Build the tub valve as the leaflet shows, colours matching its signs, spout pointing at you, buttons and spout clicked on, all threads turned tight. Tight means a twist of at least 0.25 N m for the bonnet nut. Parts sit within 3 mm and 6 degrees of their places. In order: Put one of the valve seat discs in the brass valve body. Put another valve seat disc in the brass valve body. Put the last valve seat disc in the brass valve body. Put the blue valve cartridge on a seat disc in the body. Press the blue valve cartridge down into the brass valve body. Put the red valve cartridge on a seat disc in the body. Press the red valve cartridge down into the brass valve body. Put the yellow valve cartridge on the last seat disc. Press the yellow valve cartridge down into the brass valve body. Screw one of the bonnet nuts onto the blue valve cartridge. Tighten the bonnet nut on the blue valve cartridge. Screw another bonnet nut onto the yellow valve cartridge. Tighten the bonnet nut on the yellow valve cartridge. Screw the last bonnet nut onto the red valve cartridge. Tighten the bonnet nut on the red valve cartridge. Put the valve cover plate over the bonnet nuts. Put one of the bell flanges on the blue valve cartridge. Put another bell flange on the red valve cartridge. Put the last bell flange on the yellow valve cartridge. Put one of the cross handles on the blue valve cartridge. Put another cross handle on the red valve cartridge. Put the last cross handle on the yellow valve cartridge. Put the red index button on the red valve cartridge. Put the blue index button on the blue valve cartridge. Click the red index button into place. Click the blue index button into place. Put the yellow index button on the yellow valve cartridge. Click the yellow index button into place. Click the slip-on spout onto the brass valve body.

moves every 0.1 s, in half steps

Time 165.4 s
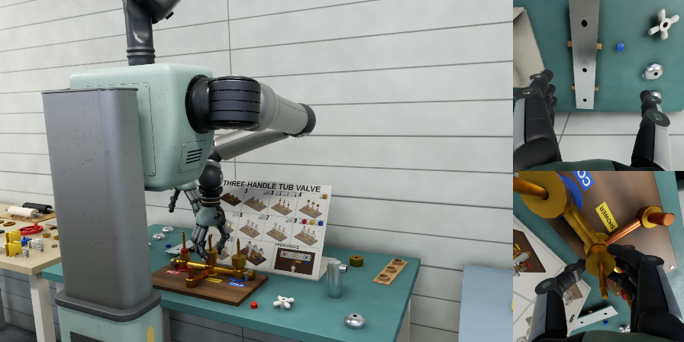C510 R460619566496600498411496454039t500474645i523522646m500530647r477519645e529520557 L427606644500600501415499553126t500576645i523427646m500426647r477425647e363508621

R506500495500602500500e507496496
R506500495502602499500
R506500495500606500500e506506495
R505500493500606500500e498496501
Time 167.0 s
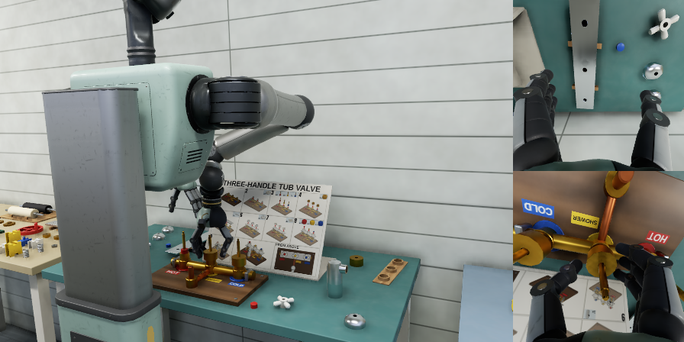C510 R461620566496600500400496507058t500465645i523535646m500540647r477532646e527512559 L427606644500600501415499553126t500576645i523427646m500426647r477425647e363508621

R498498501500396500500m500498500
R497498500500394500500m500497500r500502501e481470511
R496498498501398502500m500496500
R496500498500396500500r500501500
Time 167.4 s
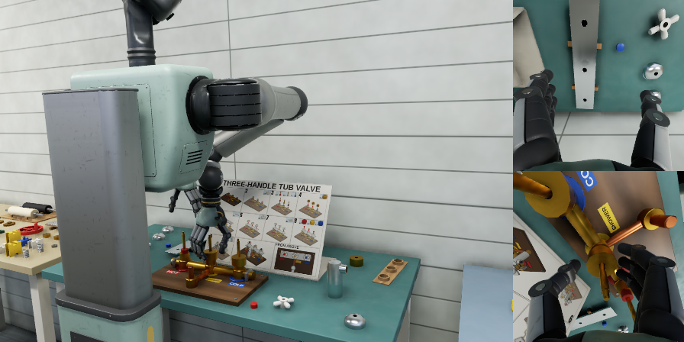C510 R460619566497600497423496436057t500463645i523536646m500538647r477536647e523506561 L427606644500600501415499553126t500576645i523427646m500426647r477425647e363508621

R496500495498396501500e469470513
R497498497498396501500
R497498497500398500500
R496500495500398500500
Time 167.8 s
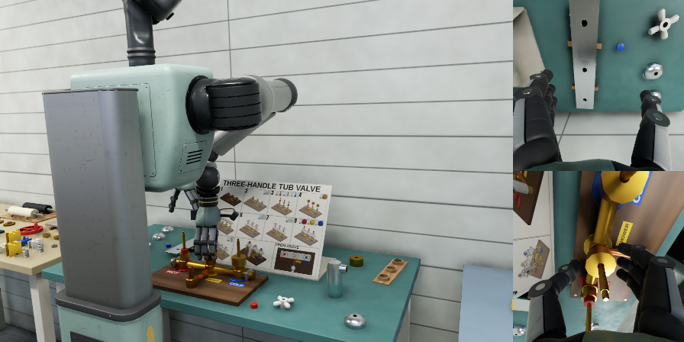C510 R459620566501600494491494401056t500463645i523536646m500536647r477536646e515500564 L427606644500600501415499553126t500576645i523427646m500426647r477425647e363508621

R498500494500398500500
R498498494500396500500e477490507
R499498493500398500500e493504504
R499498493498398501500e494508502
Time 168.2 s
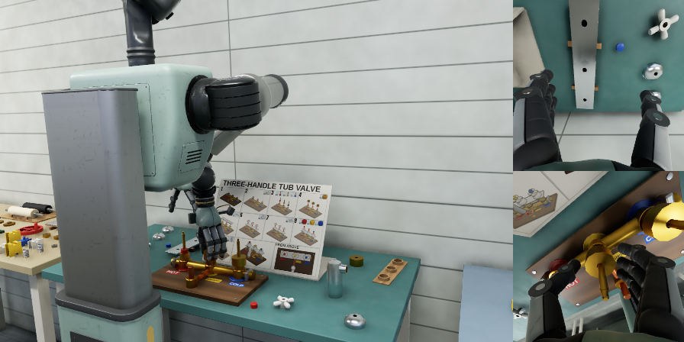C510 R459619565505600496563493423056t500463645i523536646m500536647r477536646e510498566 L427606644500600501415499553126t500576645i523427646m500426647r477425647e363508621

R502500493498398501500e503516500
R502500493501398502500
R502498493501396502500e504508499
R500498494500396500500t500502500i500499500m500498500r500498500
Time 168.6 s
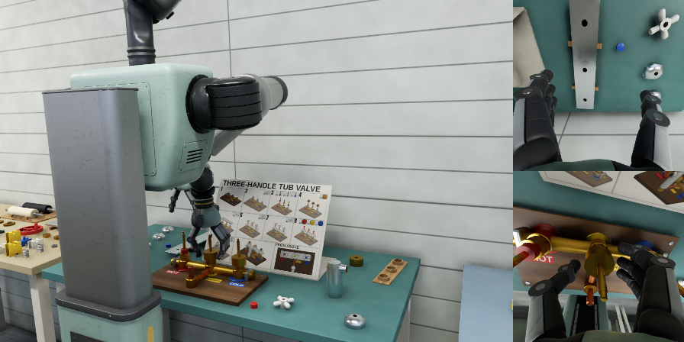C510 R459619565507600499599493488056t500463645i523536646m500536647r477536646e510499566 L427606644500600501415499553126t500576645i523427646m500426647r477425647e363508621

R502500493500398500500t500506500i500495500m500495500r500495500e504506499
R505498496500396500500t500509500i500492500m500492500r500492500e509502498
R506498495498398501500t500511500i500489500m500489500r500489500
R505498496498398501500t500506500i500496500m500499500r500495500
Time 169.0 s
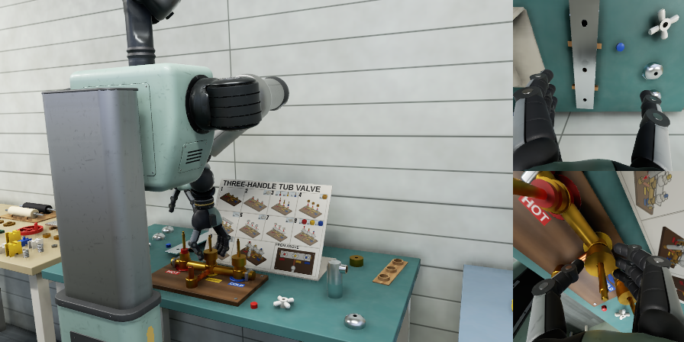C510 R460619564506600503579494561043t500470645i523529646m500530647r477529647e510499566 L427606644500600501415499553126t500576645i523427646m500426647r477425647e363508621

R502500496500398500500t500505499i500496500r500495500
R502498499501402502500t500506499m500495499
R503498497500440500500t500518494i500492498m500486497r500492498
R503498497500478500500t500527489i500486496m500479495r500487496
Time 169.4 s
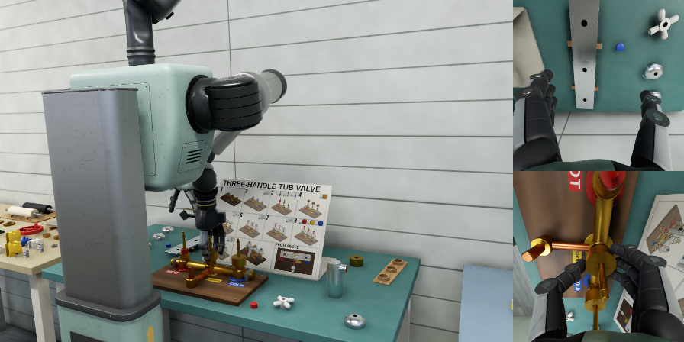C510 R460620564503600505527494596039t500474645i523525646m500531647r477523646e509494566 L427606644500600501415499553126t500576645i523427646m500426647r477425647e363508621

Rt500522491i500490497m500482495r500491497
Rt500514495i500495499m500485497r500499500
R502498499500508500500t500513496i500496499m500487497r500503501
R500498500500546500500m500485497
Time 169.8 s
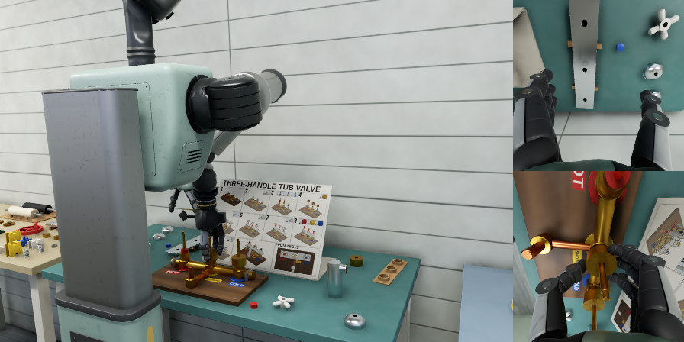C510 R460620564503600505527494596038t500475644i523524646m500531647r477518644e509494566 L427606644500600501415499553126t500576645i523427646m500426647r477425647e363508621

R499498498500588500500
R499498498500608500500
R499500498502612499500t500512496i500497499m500486497
R500498500502610499500t500510496m500487497r500501500
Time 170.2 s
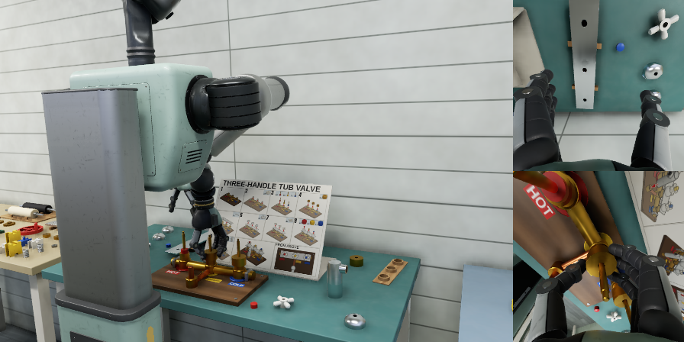C510 R459620564506600503584494554038t500475645i523523646m500531647r477519645e511500566 L427606644500600501415499553126t500576645i523427646m500426647r477425647e363508621

R500498500500610500500t500512496
R501500502500608500500
R501498502502610499500t500515496m500486497r500499500e515524495
R503498500502610499500t500516495i500496500r500498500
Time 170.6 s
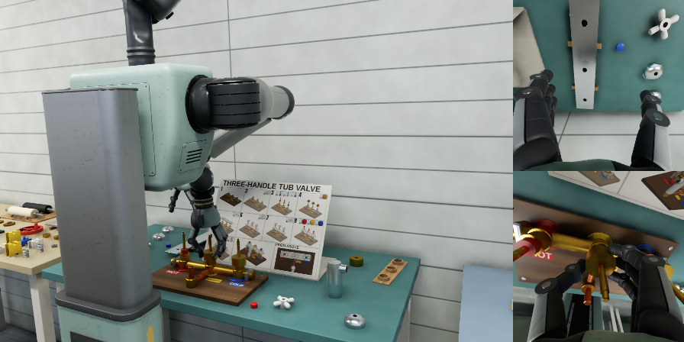C510 R459620565506600499597494476039t500474645i523523645m500531647r477520645e514506565 L427606644500600501415499553126t500576645i523427646m500426647r477425647e363508621

R504498502500608500500t500517494i500495499m500484496r500496499
R504498502499608498500r500497499
R506498500499610498500t500516495i500496499m500485497r500499500
R506498500502612499500
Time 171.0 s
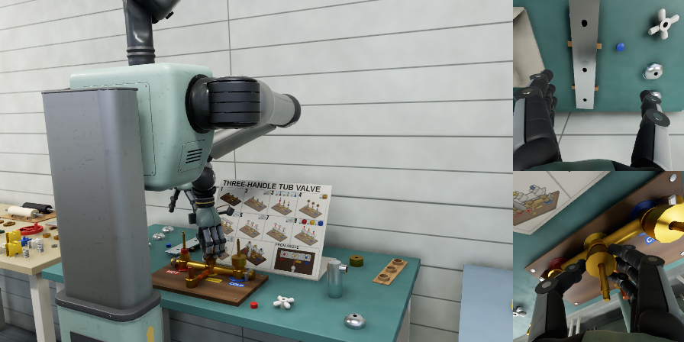C510 R459620566504600495549494413038t500475644i523523646m500531647r477518644e520513562 L427606644500600501415499553126t500576645i523427646m500426647r477425647e363508621

R507498499502610499500t500514496r500501501e527526485
R507498499500610500500t500513496i500497499m500485497
R506498498500610500500e524520485
R507498496500608500500t500512497i500498500m500486497e516498491
